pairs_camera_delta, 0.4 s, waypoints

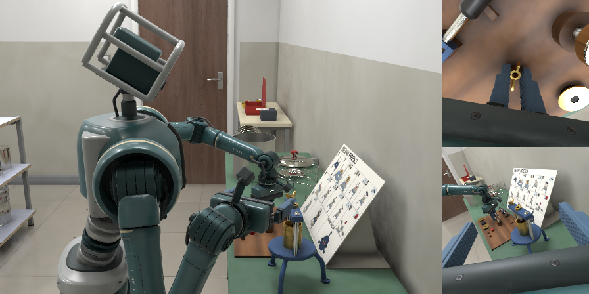R 84 105 899, 47 -16 87, 88 15 -45, 110. L 162 249 1559, 0 97 26, -83 14 -55, 14. Base. Camera 655, 0 -97 -26

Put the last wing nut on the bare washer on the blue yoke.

L: position x=+1 y=-97 z=-40 rotation rx=+0.0 ry=-3.1 rz=-1.0 grip=-14 | base forward=+0 left=+0 turn_left=+0.0
